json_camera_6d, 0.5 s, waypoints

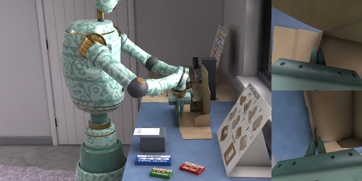R 228 129 1837, 5 90 44, 100 -5 -3, 10. L 330 96 2030, 33 91 25, -7 29 -96, 2. Base. Camera 702, -4 -96 -28
{"right": {"position": [0.228, 0.129, 1.837], "rotation": [0.001, -0.437, 0.900, 0.999, -0.048, -0.025], "gripper": 0.010}, "left": {"position": [0.330, 0.096, 2.030], "rotation": [0.943, -0.295, -0.154, -0.066, 0.287, -0.956], "gripper": 0.002}, "base": [0.000, 0.000, 0.000]}

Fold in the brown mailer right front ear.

{"right": {"position": [0.237, 0.128, 1.843], "rotation": [0.005, -0.441, 0.897, 0.999, -0.043, -0.027], "gripper": 0.033}, "left": {"position": [0.328, 0.108, 2.034], "rotation": [0.948, -0.280, -0.155, -0.069, 0.293, -0.954], "gripper": 0.000}, "base": [0.000, 0.000, 0.000]}
